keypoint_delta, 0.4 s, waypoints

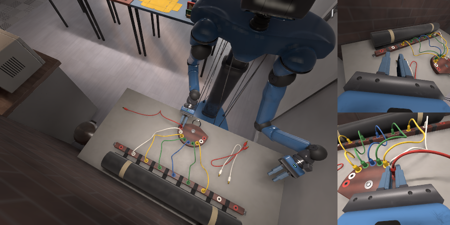R 79 1007 386, -40 43 -81, -90 -1 44, 14. L 510 839 42, -79 43 -45, -49 1 87, 22. Base. Camera 1080, -1 90 43, 100 1 0

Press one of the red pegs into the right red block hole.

R501502500485499507510499495 L500500500 B500500500
